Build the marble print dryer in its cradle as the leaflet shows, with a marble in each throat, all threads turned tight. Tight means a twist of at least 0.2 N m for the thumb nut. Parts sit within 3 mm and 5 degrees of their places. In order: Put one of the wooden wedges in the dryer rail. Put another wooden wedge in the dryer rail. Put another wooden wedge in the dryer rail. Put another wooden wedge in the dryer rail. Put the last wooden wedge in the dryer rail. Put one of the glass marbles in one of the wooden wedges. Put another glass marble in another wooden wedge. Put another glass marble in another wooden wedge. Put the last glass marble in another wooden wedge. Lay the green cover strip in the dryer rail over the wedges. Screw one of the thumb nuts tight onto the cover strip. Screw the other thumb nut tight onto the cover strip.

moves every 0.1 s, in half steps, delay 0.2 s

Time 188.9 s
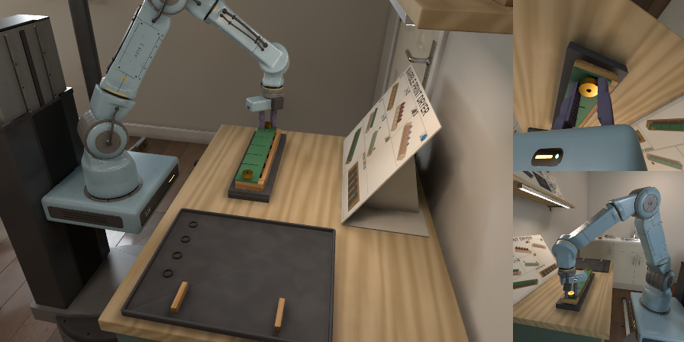C531 R513629526500600500597500525025e444535520

R500504488500612500500
R496504490500606500500
R493504493500598500500
R491504496500590500500
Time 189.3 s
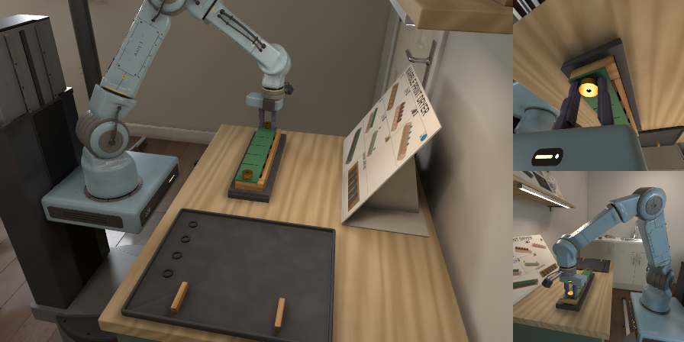C531 R513629523500600500584500445026e443537526

R489504498499588503500
R490504499499588503500
R491504501500588500500
R489504502500584500500
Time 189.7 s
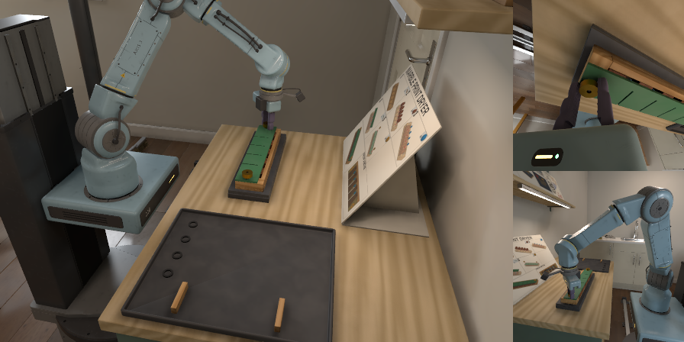C531 R512629522500600500532500405026e441539533

R490504504501576502500
R492502503501556502500e494516532
R494502502500536500500e495514529
R496502500500520500500
